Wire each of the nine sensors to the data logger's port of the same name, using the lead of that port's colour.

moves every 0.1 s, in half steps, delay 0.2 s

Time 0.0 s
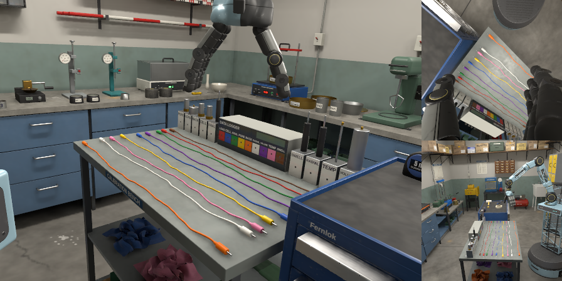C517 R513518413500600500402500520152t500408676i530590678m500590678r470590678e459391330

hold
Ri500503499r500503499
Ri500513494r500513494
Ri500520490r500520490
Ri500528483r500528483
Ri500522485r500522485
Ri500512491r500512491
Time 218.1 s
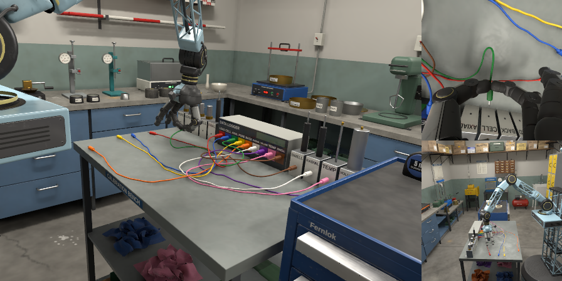C517 R480582549489599503424490564000t500486658i530604671m500508660r470604672e469434466

R535524520498506504500i500501500m500496498r500501499
R522516517
R513508510500500502500
hold
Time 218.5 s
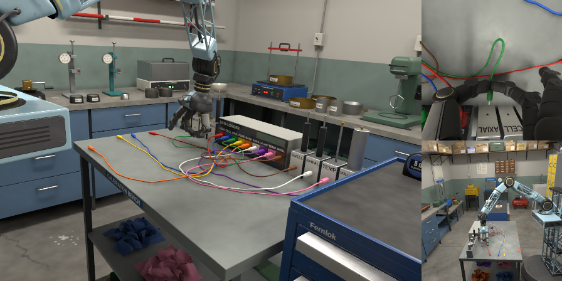C517 R488588552486599502432488572000t500486658i530605671m500508660r470604671e474442468

hold
R500500500
hold
hold
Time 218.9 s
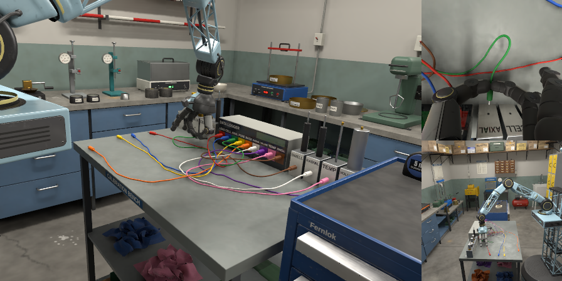C517 R489589553485599503432488572000t500486658i530605671m500508660r470605671e474443469

R509498507
R518496514
R522496517
R520496518
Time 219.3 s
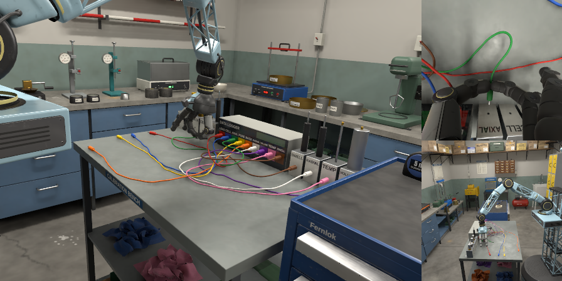C517 R491588554485599503432488572000t500486658i530605671m500508660r470605671e475445469

R514502512
R507508509
R507508507
R507506507
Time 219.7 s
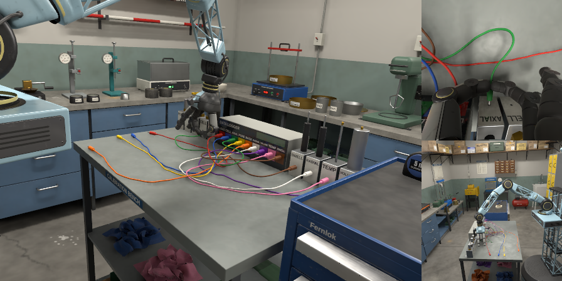C517 R494588557485599502432488572000t500486658i530605671m500508660r470605671e476448470

R505504505
R504502503502500498500
R502498504509498489500
R500494504516496482500
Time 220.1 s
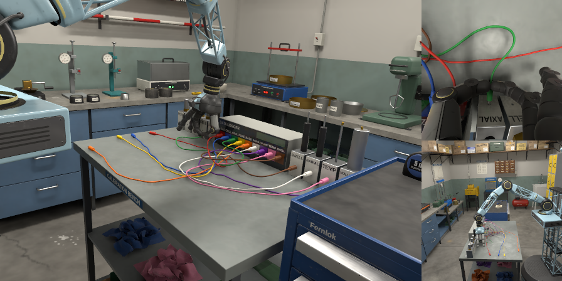C517 R495589559485599503432488572000t500486658i530605671m500508660r470605671e476449471

R500490504521494477500
R500490504519496477500
R500494502512498486500
hold
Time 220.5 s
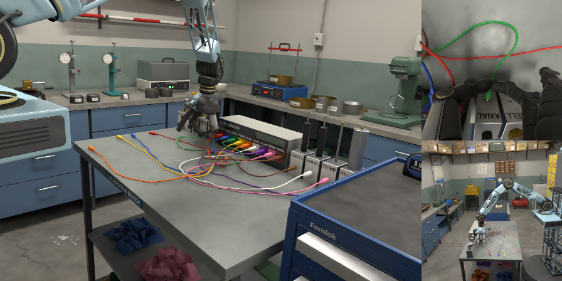C517 R496589560498599513428489569000t500485658i530605671m500508660r470605671e470440470

R502500500
hold
Rt500505497m500495497
R504500503t500506496i500497501m500493496r500497502
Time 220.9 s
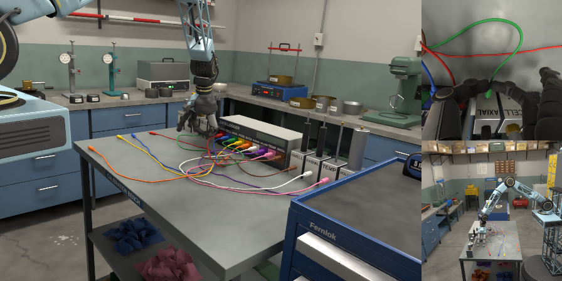C517 R496588560502599517428490568000t500485659i530605671m500508660r470605671e469438470

R509498507i500495502r500495503
R511498509i500494503m500492496r500494503
R511498511i500494503r500494503
R514498512i500495503r500495503
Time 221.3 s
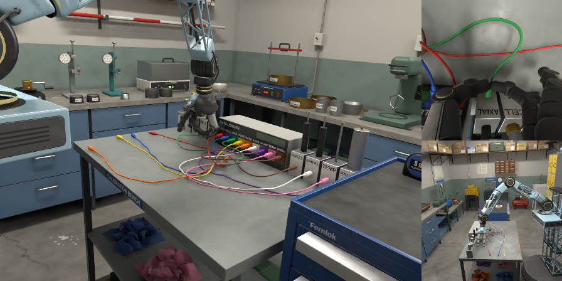C517 R496588560502599517428490568000t500485659i530601673m500508660r470602673e469439470

R513496510
R513496510
R513496510502498498500
hold
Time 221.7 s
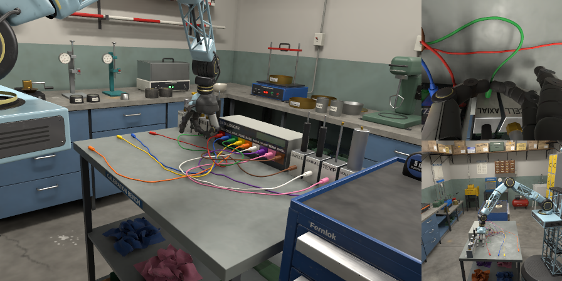C517 R497588561501599516428490569000t500485659i530596676m500507660r470596676e470440470

hold
R509494509t500505497i500502499m500494497r500502499
R504496503t500499498i500513493m500502499r500513493
R498496498t500493499i500523486m500511500r500517490
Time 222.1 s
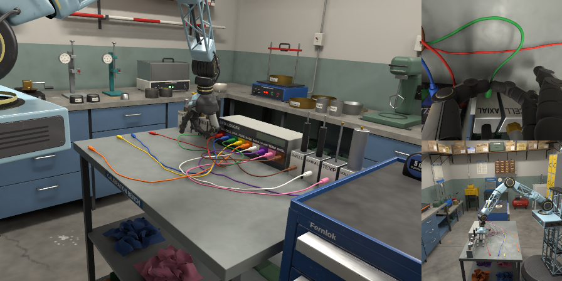C517 R497588561502599517428490568000t500485659i530596676m500507660r470596676e470440470

R491494491t500491499i500519488m500514500r500520487
R484494486500500500500t500491500i500515489m500512501r500517488
R482496484t500495500i500510492r500513490
R484492488t500498500
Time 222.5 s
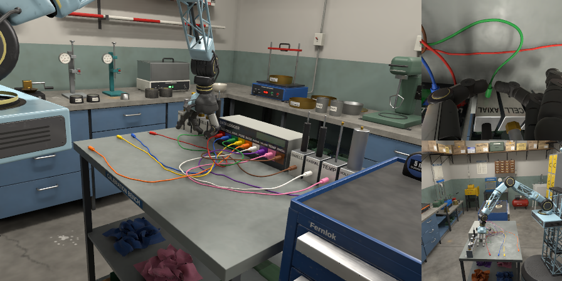C517 R496587559502598517427490568018t500478658i530617663m500519660r470617663e469438470

R487484490
R483476490500498500500i500501499
R474470489498494500500
R459468493496484500500
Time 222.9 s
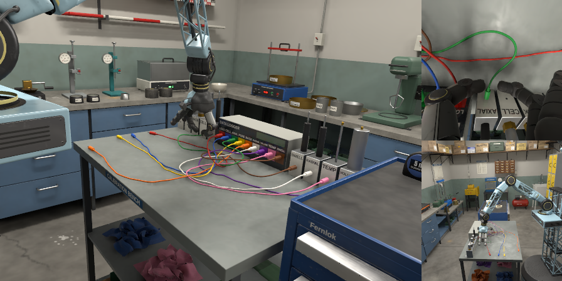C517 R492585557502598517427490568023t500476658i530625657m500521660r470624657e466434468

R441472497496472502500
R422480503494456501500i500502498
R406488509492446501500
R395494515492440501500
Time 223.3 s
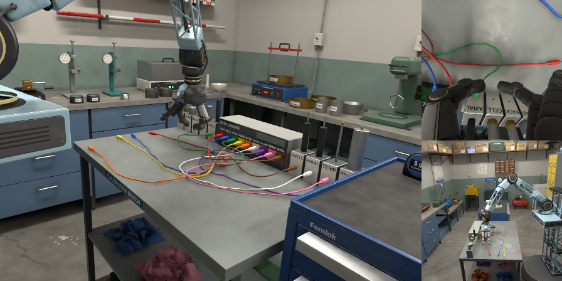C517 R480579556499599515415491552023t500476658i530623659m500521660r470624657e464429465

R395494515492440499500
R397492513492438499500
R393492515492438499500
R395496515494440497500
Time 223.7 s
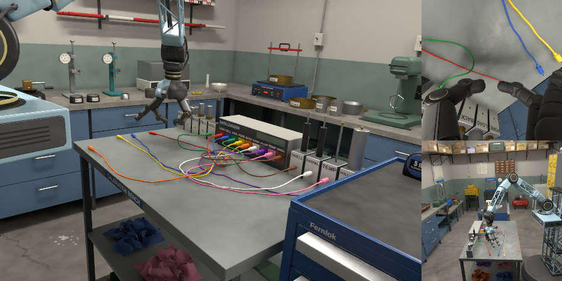C517 R458577559495600508401494511023t500476658i530623659m500522660r470624657e460429469

R397494515494440497500
R405494512494444497500
R417494512496452497500
R440498507498466496500
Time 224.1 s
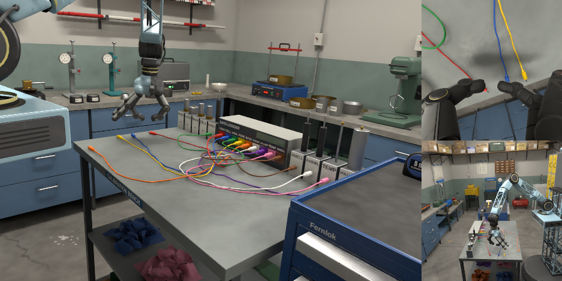C517 R437576562496600501405496467023t500476658i530623659m500522660r470624657e455431475

R460498505498478498500
R482500502500490500500
hold
R500498500500500500500
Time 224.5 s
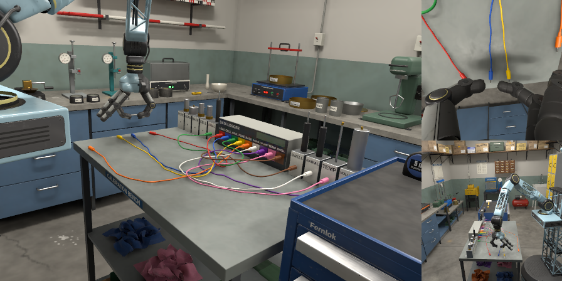C517 R427576563498600499413498451023t500476658i530623659m500522660r470624657e451432478

hold
hold
R502510498
R502522498
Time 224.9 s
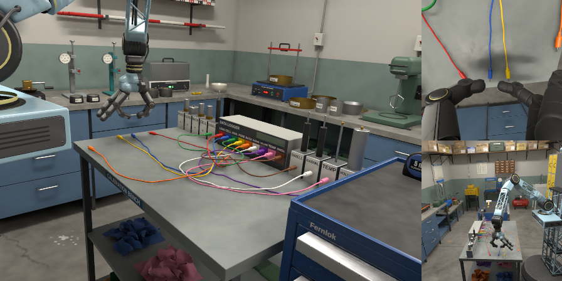C517 R427576563498600499413498451023t500476658i530623659m500522660r470624657e451432478

R504544498498498502500
R505558495498496504500
R507566495
R505560495500498502500
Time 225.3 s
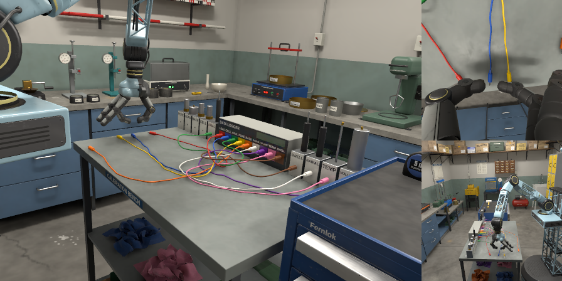C517 R428584563497600498414496449023t500476658i530623659m500522660r470624657e453437481

R500548496
R500536498i500503497
R502522498500500500500
R500510500
